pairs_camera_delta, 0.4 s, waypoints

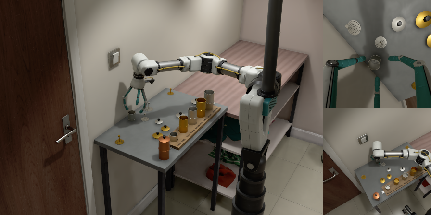R -148 1 2239, -13 81 57, -19 55 -82, 73, tips 0 -43 199, 37 22 199, -37 21 199. Base. Camera 1223, 0 -86 -51

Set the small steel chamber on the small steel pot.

position x=-19 y=+4 z=+13 rotation rx=+0.8 ry=-0.5 rz=+0.9 grip=+1 thumb thumb_x=+0 thumb_y=+0 thumb_z=+0 index index_x=+0 index_y=+0 index_z=+0 middle middle_x=+1 middle_y=+0 middle_z=+0 | base forward=+0 left=+0 turn_left=+0.0
